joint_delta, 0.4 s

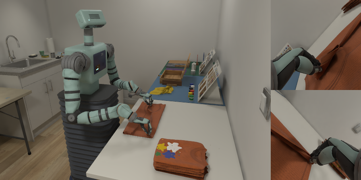R joints 2 19 -15 109 9 -57 43, 473 -227 32, 34 0 -94, 94 -1 34, 0, tips 12 30 105, 18 41 105, 3 43 107. L joints 2 22 -38 119 -5 -73 70, 403 129 41, 34 0 -94, -94 1 -34, 0, tips 13 -32 105, 19 -42 106, 5 -41 106. Torso joints 306. Base. Camera 707 -1239 690, -27 90 -35, 96 28 -3

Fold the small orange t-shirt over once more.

R500500500500500500500528t500488499i501520500m500518498 L499501499500496502501529t500515499i499481500m499483499 B500500500
